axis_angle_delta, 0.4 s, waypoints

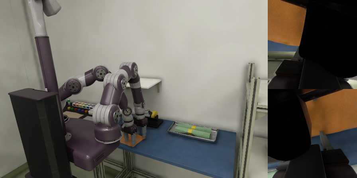R 434 -144 849, -2 0 -100, 24 97 0, 50. L 326 -125 848, 3 0 -100, -17 -99 0, 50. Base. Camera -502 -695 1480, 82 51 -27, 51 -86 -6

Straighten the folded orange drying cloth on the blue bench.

right position: 0.1 0.5 0.0; rotation: -0.10 -0.47 -0.88 0.4
left position: 0.1 0.3 -0.2; rotation: -0.20 0.88 -0.44 0.4
base: 0.0 0.0 0.0
